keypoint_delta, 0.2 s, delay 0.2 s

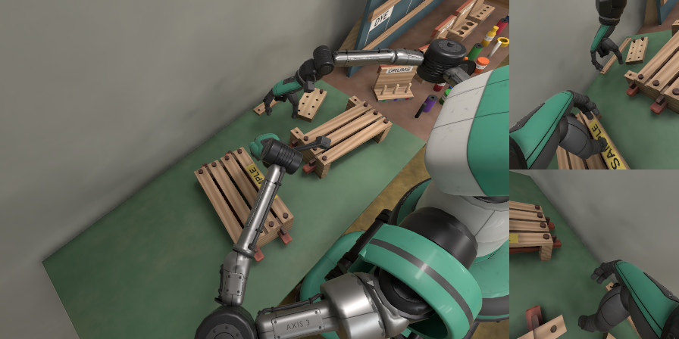R 50 704 651, -5 99 -16, -96 0 29, 69, tips 15 5 124, 24 89 125, 6 89 126, -10 41 66, -21 39 60. L 12 647 419, 0 100 4, 30 4 -95, 42, tips 15 -18 125, 24 -75 125, 6 -75 126, -10 -40 66, -21 -39 60. Base. Camera 828, -5 85 52, 100 6 0

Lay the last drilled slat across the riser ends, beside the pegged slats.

R482514532480496467496500520t500499501i500500500m500500500r500500499l500500500 L500500500501501496499500504t500500500i500500500m500501500r500500500l501500500 B500500500
